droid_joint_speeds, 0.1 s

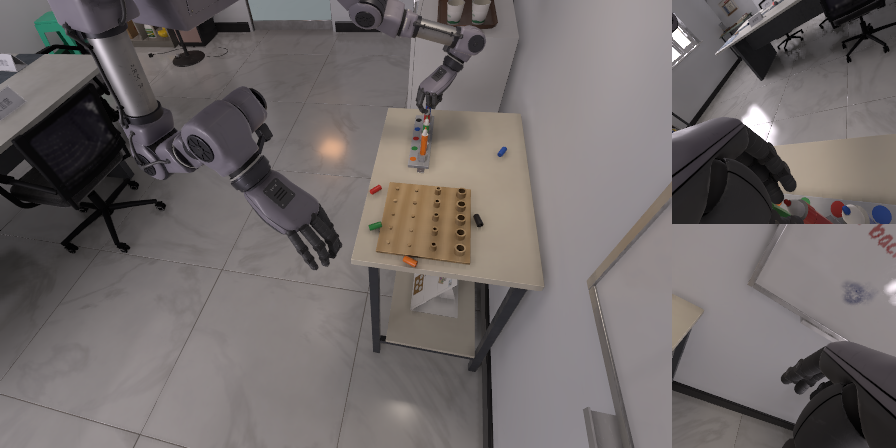R joints -11 4 136 2 -88 3, 380 -281 357, 0 0 -100, 100 0 0, 96, tips 15 -12 123, 26 105 124, 5 106 125, -16 106 122, -40 102 103. L joints 22 29 47 47 -105 -147, 346 478 142, 0 1 -100, 60 80 0, 20, tips 14 -30 124, 22 -66 125, 5 -63 125, -12 -41 60, -27 -39 54. Torso joints 668. Base. Camera 658 -564 849, -38 51 -77, 87 49 -10

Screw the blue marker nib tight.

[0.02, 0.04, -0.01, 0.02, 0.00, 0.02, 0.00, 0.000, 0.000, 0.000, 0.000, 0.000, 0.000, 0.000, 0.000, 0.000, 0.000, 0.000, 0.000, 0.000, 0.000, 0.000, -0.67, 0.44, 0.89, 1.15, 0.66, 1.64, 0.79, 0.000, 0.000, 0.000, 0.003, 0.017, 0.007, 0.000, 0.000, 0.000, 0.001, 0.007, 0.025, -0.008, 0.000, 0.011, 0.000, 0.000, 0.000, 0.00]
